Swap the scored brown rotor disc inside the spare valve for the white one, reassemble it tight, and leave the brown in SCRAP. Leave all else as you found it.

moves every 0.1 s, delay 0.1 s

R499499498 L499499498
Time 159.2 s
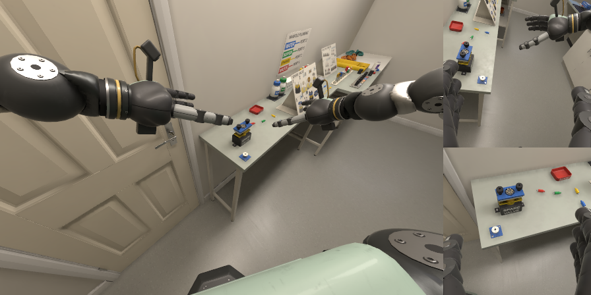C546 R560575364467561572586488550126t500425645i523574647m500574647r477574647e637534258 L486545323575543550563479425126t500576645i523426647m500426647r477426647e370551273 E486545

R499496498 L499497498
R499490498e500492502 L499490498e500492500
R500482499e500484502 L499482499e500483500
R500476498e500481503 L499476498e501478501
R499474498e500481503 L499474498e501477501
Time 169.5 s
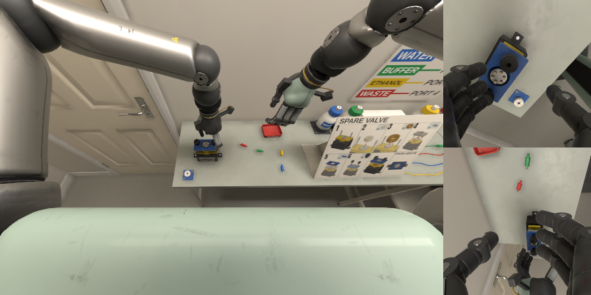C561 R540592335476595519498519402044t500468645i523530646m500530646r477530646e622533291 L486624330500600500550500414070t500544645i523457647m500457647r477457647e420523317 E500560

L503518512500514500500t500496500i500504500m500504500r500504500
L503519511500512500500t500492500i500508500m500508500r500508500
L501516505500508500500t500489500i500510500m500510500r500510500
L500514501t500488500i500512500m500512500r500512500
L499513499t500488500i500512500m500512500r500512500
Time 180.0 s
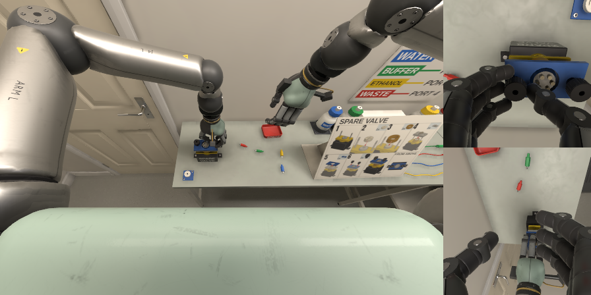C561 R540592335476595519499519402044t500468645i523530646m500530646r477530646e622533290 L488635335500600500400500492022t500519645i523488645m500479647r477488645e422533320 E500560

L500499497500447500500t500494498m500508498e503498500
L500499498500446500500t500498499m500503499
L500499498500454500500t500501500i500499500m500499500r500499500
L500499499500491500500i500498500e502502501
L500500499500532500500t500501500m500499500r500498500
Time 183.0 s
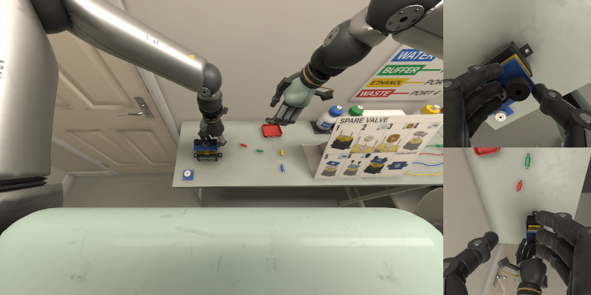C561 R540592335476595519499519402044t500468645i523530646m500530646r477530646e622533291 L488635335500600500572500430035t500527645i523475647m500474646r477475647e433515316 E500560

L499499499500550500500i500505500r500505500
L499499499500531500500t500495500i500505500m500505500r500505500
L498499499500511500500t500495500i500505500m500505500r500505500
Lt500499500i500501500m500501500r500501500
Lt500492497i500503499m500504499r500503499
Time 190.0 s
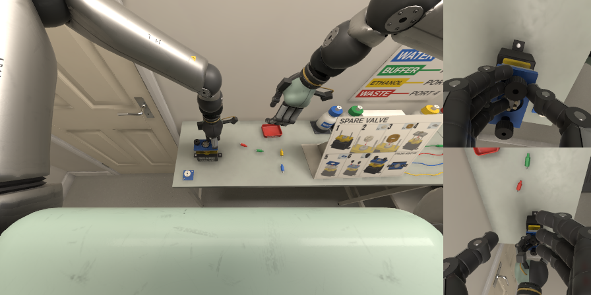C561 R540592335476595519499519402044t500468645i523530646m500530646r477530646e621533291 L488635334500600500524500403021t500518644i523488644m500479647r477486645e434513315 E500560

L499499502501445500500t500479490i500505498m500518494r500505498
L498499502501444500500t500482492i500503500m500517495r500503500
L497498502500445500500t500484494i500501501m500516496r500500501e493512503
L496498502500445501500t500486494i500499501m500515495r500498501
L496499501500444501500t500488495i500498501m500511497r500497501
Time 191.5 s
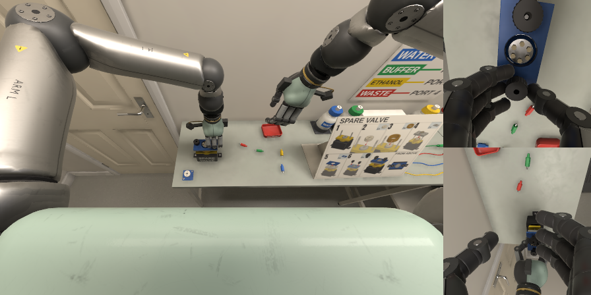C561 R539592335476595519499519402044t500468645i523530646m500530646r477530646e621533291 L488635335500600500483500598022t500519645i523488645m500480647r477486645e422533320 E500560

L496499496500445501500e502499500
L497499496500445500500t500488496e501500500
L498499495500445500500t500491497i500499500m500509498r500499500e500503500
L498500495500445500500t500494498i500497501m500508498r500498501e502500500
L499499496500446500500t500496499m500507498r500497501e501503501
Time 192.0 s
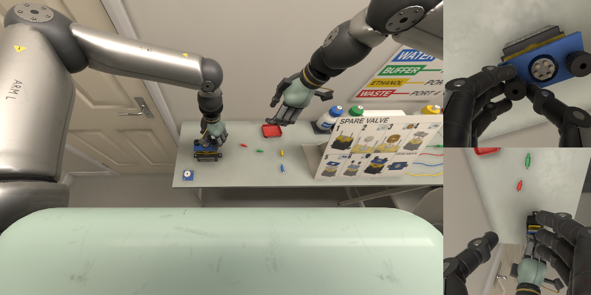C561 R540592335476595519499519402044t500468645i523530646m500530646r477530646e621533290 L488635335500600500406500535021t500518645i523490645m500479647r477488645e422533320 E500560

L499499496499445500500t500498499i500497501m500506498r500496501e502498500
L499500496499444500500t500498499i500497500e502500500
L500499496500445500500t500499499i500498500m500504499e501505501
L500499497500446500500t500499500i500501500m500501500r500501500e502502501
L499500498500453500500t500499500m500499500e502500500
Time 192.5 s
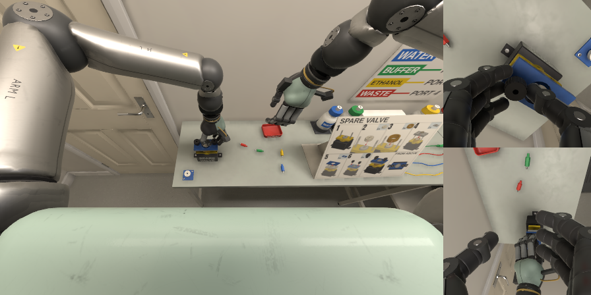C561 R540592335476595519499519402044t500468645i523530646m500530646r477530646e622533291 L488635335500600500422500437023t500520645i523486646m500479647r477484646e422534320 E500560

L499500499500491500500t500501500i500501500
L499499499500532500500i500499500m500499500r500499500
L498499499500551500500t500501500i500498500m500499500e506489499
L498500499500553500500t500503500i500496500m500497500r500496500
L499499499500554500500t500506500i500491500m500494500r500493500
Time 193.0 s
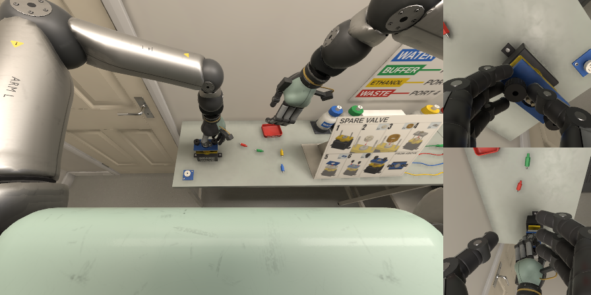C561 R540592335476595519499519402044t500468645i523530646m500530646r477530646e622533291 L488635334500600500419500442026t500521645i523486646m500477647r477484646e423531320 E500560

L499499499500555499500i500491501m500496500r500493501
L499499499500554499500m500499500r500494501
L498500498499554500500m500501499
L499499498500555500500i500498500m500502499e509488497
L499499499500554500500
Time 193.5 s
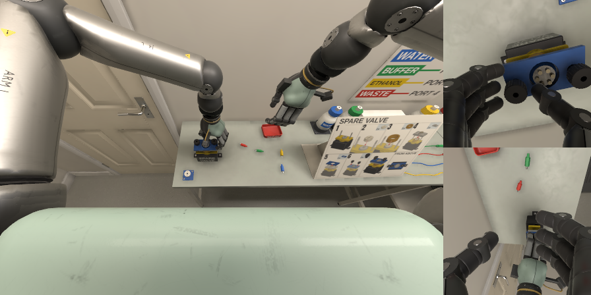C561 R540592335476595519499519402044t500468645i523530646m500530646r477530646e622533291 L488635334500600500408500540036t500526645i523476647m500473647r477476647e426526319 E500560

L499499499500553500500m500501500
L499499499500553500500e510487497
L499499499500554500500
L499499499500554499500
L499500499499555499500
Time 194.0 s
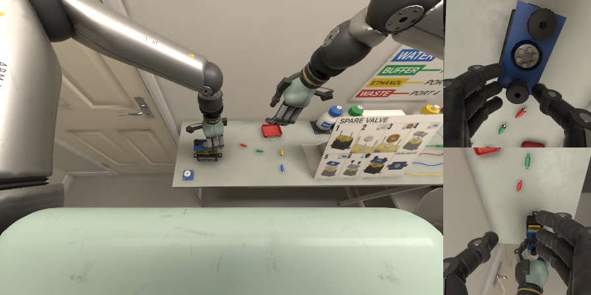C561 R540592335476595519499519402044t500468645i523530646m500530646r477530646e621533291 L488635335499600500486500599034t500527645i523475647m500475647r477476647e430518317 E500560

L499499499500554500500e504497499
L499499499500554500500e501500500
L499499498500554500500e499502501
L499499499500555500500
L499500499499555499500t500498500i500502500m500502500r500502500e502499500
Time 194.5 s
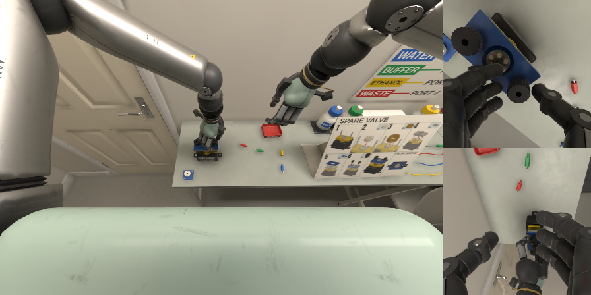C561 R540592335476595519499519402044t500468645i523530646m500530646r477530646e621533291 L488635335500600500578500563034t500527645i523475647m500475647r477476647e432516316 E500560

L499500499499554499500t500494500i500505500m500505500r500505500e498504501
L498499499500550500500m500505500r500505500e498504501
L498499499501531500500t500494500i500505500m500505500r500505500
L499499498500511500500t500498499i500501500m500502500r500501500
Lt500491497i500503499m500503499r500503499
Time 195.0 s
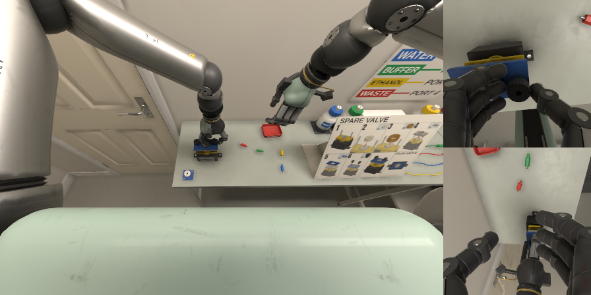C561 R540592335476595519499519402044t500468645i523530646m500530646r477530646e621533291 L488634335500600500598500479026t500523646i523480647m500480647r477480647e432515316 E500560

Lt500482492i500507497m500507497r500508497
L498499499500496500500t500473487i500512495m500512495r500513495
L497499499500477500500t500472486i500512496m500514495r500512495
L496499499501456500500i500509497m500517494r500509497
L495499499501447500500t500477489i500504499m500519494r500504499
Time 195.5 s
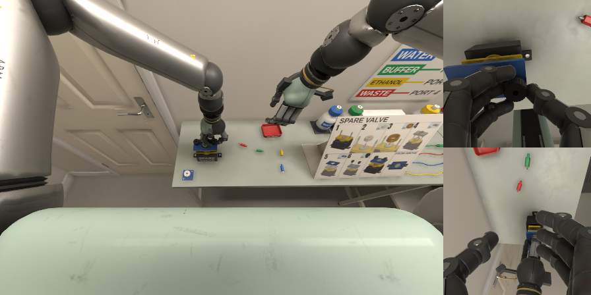C561 R539592335476595519498519402044t500468645i523530646m500530646r477530646e621533291 L488635335500600500600500491020t500517644i523491642m500479646r477492642e431516316 E500560

L494498499500444500500t500480491i500500501m500518495r500500501
L495498498500444500500t500483493i500497502m500514496r500497502e493514504
L495499497500445501500t500486495i500496502m500512497r500495502e495511503
L495499497500444501500t500489496i500495502m500510497r500495502
L496499497500444500500t500491497i500495502m500508498r500495502
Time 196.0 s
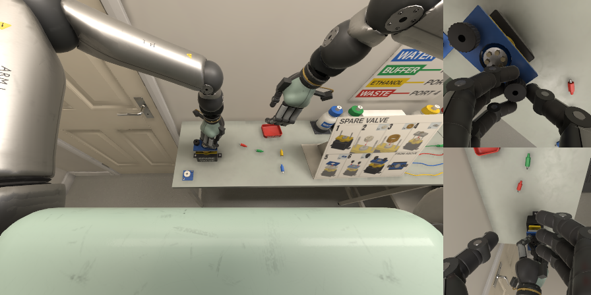C561 R539592335476595519499519402044t500468645i523530646m500530646r477530646e621533291 L488635335500600500561500579021t500518644i523492643m500480647r477493643e426524318 E500560

L496499497500445500500t500492497i500495501m500507498r500495501
L497499497500445501500t500493497i500496501r500496501e496513503
L497499497500444501500t500494498
L498499497500444500500t500491497i500500501m500508498r500500501
L497499497500444500500t500487495i500502499m500510497r500502499e496510501
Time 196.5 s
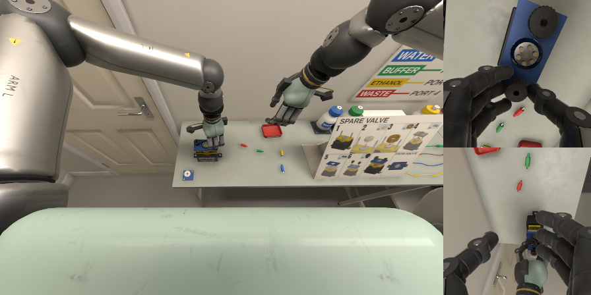C561 R540592335476595519498519402044t500468645i523530646m500530646r477530646e621533290 L488635335500600500463500593022t500520645i523486645m500480647r477487645e423531319 E500560

L497499497500445500500i500503499e502500500
L498499497500445501500r500502499
L499499497500445501500t500489496m500511497r500501500e501504501
L499499497500445500500t500490497e502499500
L499499497501445500500t500491497i500499501r500500501e501500500
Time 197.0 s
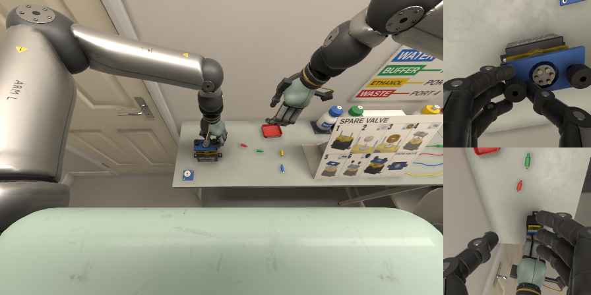C561 R540592335476595519499519402044t500468645i523530646m500530646r477530646e622533290 L488635335500600500401500517021t500518644i523488644m500479647r477489644e422534320 E500560

L500499498500445500500m500509498r500499501e501499500
L500499498500444500500t500494498i500498501m500508498r500498501e501499500
L499499499500445500500t500496499m500507498
L499499499500450500500t500497499i500497501m500507498r500497501e498508501
L499494499500468500500t500498499m500506498
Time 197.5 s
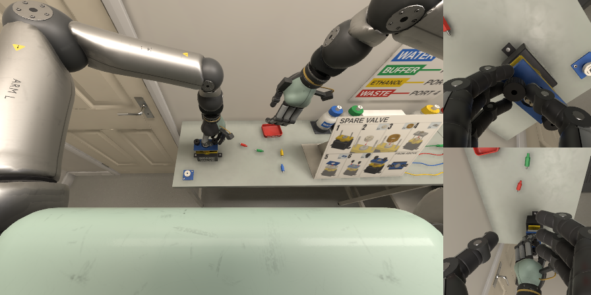C561 R540592335476595519498519402044t500468645i523530646m500530646r477530646e621533291 L488634335500600500435500424022t500518645i523487645m500478647r477488645e422534320 E500560

L499489499501488500500t500499499e501492499
L499486499i500498500r500498500e502484497
L499486499t500496499i500499500m500508498r500499500e502484497
L499491498t500493498i500502499m500509497r500502499
Lt500488497i500504499m500511497r500504499
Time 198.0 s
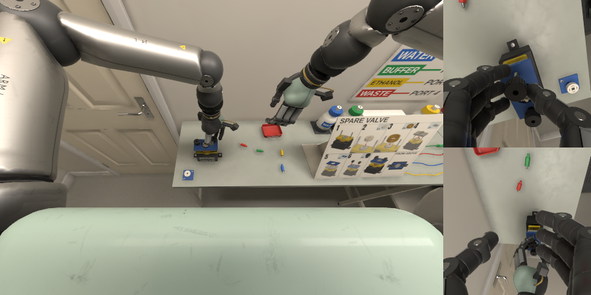C561 R540592335476595519499519402044t500468645i523530646m500530646r477530646e622533291 L488629335500600500460500409023t500520645i523484646m500479647r477485646e422529319 E500560

Lt500487495i500505498m500512496r500505498
Lt500489496i500503499r500503499
L499499498500504500500t500494498i500500501m500509497r500500501
L501500489500521500500t500497499i500498501m500509498r500498501
L504500481500539500500t500498500i500497501m500509498r500497501e506492499
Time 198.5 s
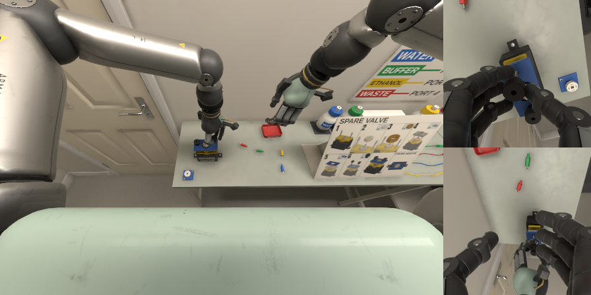C561 R540592335476595519499519402044t500468645i523530646m500530646r477530646e622533291 L488629334500600500457500410021t500517644i523488645m500478647r477489645e422529319 E500560

L505500477500548500500t500498500m500508498e508488498
L504500476500549500500t500498499i500498500m500507498
L504500477499549500500t500498499m500506498r500498500
L504501477499549500500i500498501m500505499r500498501
L504502477500550500500e512489498
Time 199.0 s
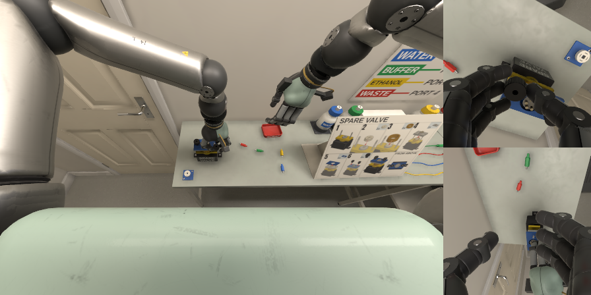C561 R540592335476595519499519402044t500468645i523530646m500530646r477530646e621533291 L491629323500600500404500472023t500519645i523485646m500479647r477486646e425524318 E500560

L504502477500550500500t500495498i500501500m500508498r500501500
L504504479499549500500t500494498
L504509480499550500500t500495499m500507498
L503518483500549499500t500496499e515503502
L501526487500549499500e517508503
